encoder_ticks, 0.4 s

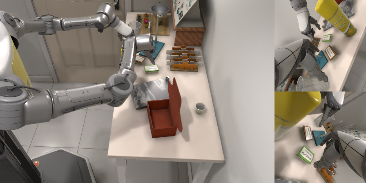R joints 69 4 -62 58 51 -48 -17, 762 182 101, 36 -9 -93, 24 97 0, 46, tips 12 8 134, 16 94 136, 7 47 80, -11 43 71. L joints 28 51 -25 106 52 -63 -22, 688 343 116, 30 22 -93, -60 80 0, 68, tips 9 7 134, 17 -108 135, 6 -47 80, -11 -43 72. Torso joints 799. Base. Camera 262 -780 1011, 27 61 -74, 92 -39 0
2834,2096,1340,2713,2626,1500,1860,46,12,8,134,16,94,136,7,47,80,-11,43,71,2365,2629,1766,3255,2634,1335,1798,68,9,7,134,17,-108,135,6,-47,80,-11,-43,72,799,0,0,2048

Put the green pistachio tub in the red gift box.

2805,2065,1325,2639,2632,1560,1812,47,12,8,134,16,94,136,7,47,81,-11,43,72,2364,2629,1767,3255,2634,1335,1798,68,10,7,134,17,-108,135,6,-47,80,-10,-43,71,799,0,0,2048
